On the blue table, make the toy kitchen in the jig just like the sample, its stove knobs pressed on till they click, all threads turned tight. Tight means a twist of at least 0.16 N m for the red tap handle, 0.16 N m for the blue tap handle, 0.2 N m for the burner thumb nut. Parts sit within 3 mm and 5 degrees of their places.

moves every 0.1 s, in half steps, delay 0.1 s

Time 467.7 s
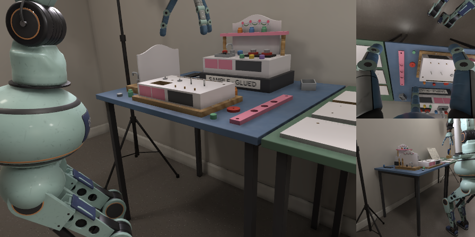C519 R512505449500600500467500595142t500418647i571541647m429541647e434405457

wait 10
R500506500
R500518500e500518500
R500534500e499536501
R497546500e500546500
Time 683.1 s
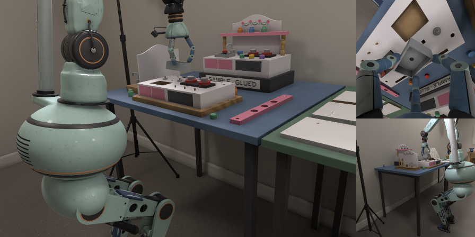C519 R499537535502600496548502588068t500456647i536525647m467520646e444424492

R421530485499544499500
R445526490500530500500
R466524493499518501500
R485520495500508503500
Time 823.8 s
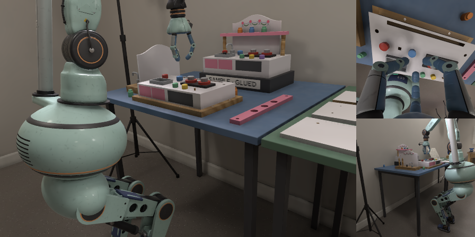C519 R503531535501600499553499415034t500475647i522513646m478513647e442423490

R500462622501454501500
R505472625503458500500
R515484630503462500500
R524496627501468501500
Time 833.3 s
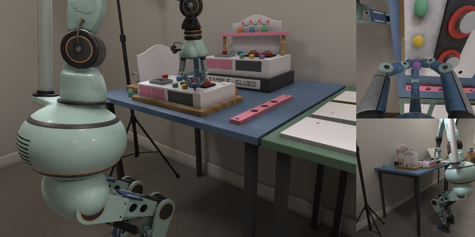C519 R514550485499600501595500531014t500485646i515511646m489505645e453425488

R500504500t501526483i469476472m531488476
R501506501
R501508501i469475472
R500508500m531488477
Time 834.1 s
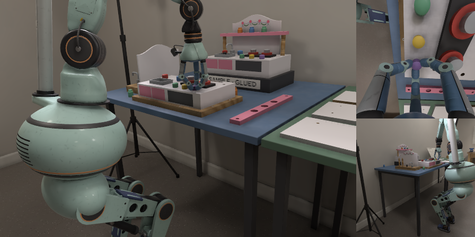C519 R514553485499600501595500531013t500486645i516509646m490505645e455426489

hold
hold
Ri467477472m528487479
hold
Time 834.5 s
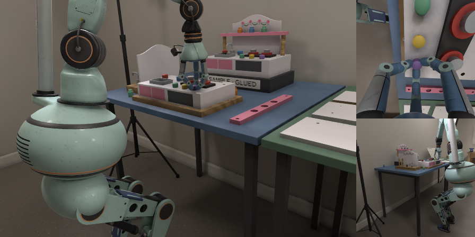C519 R514552485499600501595500531014t500486645i518508646m492507645e455426489

hold
R500504503
R500508503t501526484m526486480
R500510503t501526483i466478471
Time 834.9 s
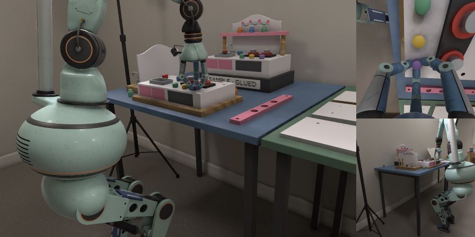C519 R514553485499600501595500531014t500486645i518508646m492507645e455426489

R498514504t501526483
R498516504t501526483
R500516503t501526484i466479472m525486481
R498516504i465482474m528482474
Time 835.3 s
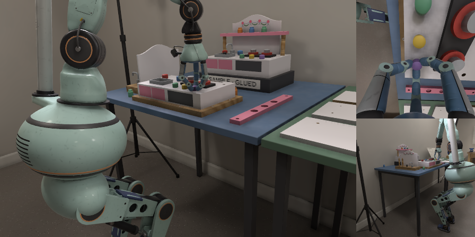C519 R514553485499600502595500531014t500486645i518508645m492507645e456426489

hold
hold
R501500501500500500500
hold
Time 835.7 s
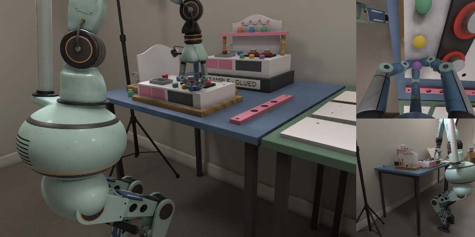C519 R514553485499600502595500531013t500486645i517509645m491505644e456426489

hold
hold
hold
R500500500
hold
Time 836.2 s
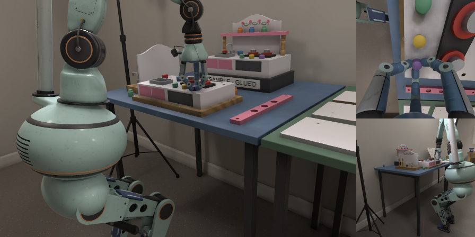C519 R514553485499600502595500532013t500486645i517509646m491505644e456426489

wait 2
Rt500517491i477487487m519490487
Rt500503499i496497499m504498499
Rt500498500i501501500m499501500
Rt500496500i503502500m497501500
Rt500496499i503502499m497502499
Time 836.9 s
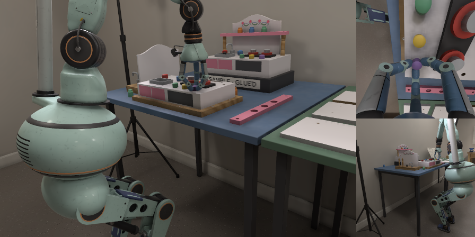C519 R514553485499600502595500531017t500484646i519510647m490506645e456426488

hold
Rt500498500i501500500m496502500
Rt500498501i498499500m494503501
R500494503t500498501i498500501m494503502
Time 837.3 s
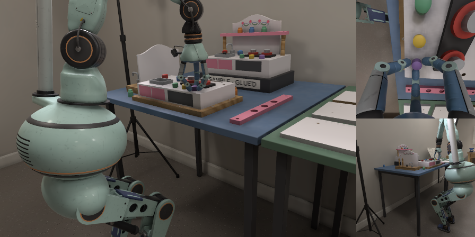C519 R514553485499600502595500531024t500480645i521512646m487508644e456426489

R498480504t500498501
R489464518499496501500m497502501
R472450547500488500500
R454446574500482500500t500499500
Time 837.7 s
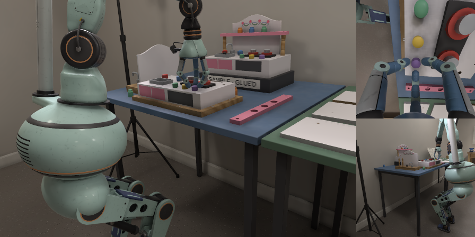C519 R513549486499600501595500533028t500478646i520512647m481511646e452425489

R442452591500476500500
R437458598501474501500
R436458605501474501500
R437460603501474501500
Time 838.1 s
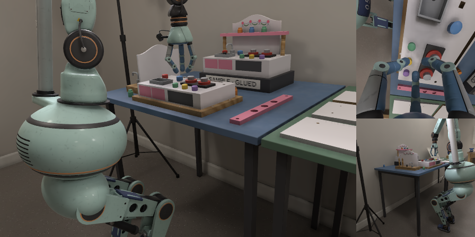C519 R502538505500600500588500548030t500477646i520512647m480511646e436422487

R437462600501474501500
R437462600501474501500
R437460603503474503500
R434460603503474503500
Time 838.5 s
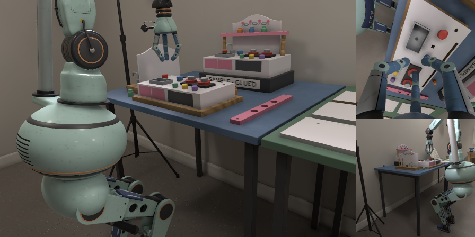C519 R488529527500600500577500564030t500477646i519512647m480511646e431421480

R433464602501476501500
R431468603501478501500
R430472604503482503500
R429476603503484503500
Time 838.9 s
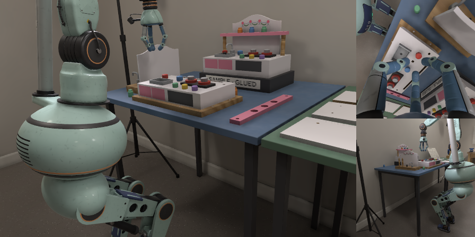C519 R474521550501600499564500577030t500477646i519512647m480511646e436421481

R426478603501486501500
R424480601500488503500
R426482600500488503500
R429488603501488501500
